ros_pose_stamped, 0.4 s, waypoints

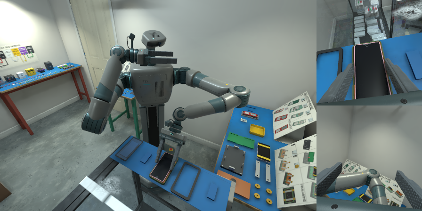R 372 69 481, 12 99 -7, 99 -12 4, 128. L 634 -24 33, 56 -43 -71, -65 -76 -5, 73. Base. Camera 1091 -116 688, -83 12 -55, 16 99 -2
right_pose: {position: {x: 0.3719, y: 0.0694, z: 0.4813}, orientation: {x: -0.539, y: -0.495, z: -0.520, w: 0.440}}
right_gripper: {position: 0.1280}
left_pose: {position: {x: 0.6341, y: -0.0240, z: 0.0328}, orientation: {x: 0.864, y: -0.330, z: 0.365, w: 0.110}}
left_gripper: {position: 0.0733}
base: {forward: 0.0000, left: 0.0000, turn_left: 0.000}

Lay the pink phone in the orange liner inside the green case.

right_pose: {position: {x: 0.3718, y: 0.0694, z: 0.4814}, orientation: {x: -0.539, y: -0.495, z: -0.520, w: 0.440}}
left_pose: {position: {x: 0.6348, y: -0.0215, z: 0.0290}, orientation: {x: 0.866, y: -0.322, z: 0.359, w: 0.129}}
left_gripper: {position: 0.0680}
base: {forward: -0.0001, left: -0.0001, turn_left: 0.000}
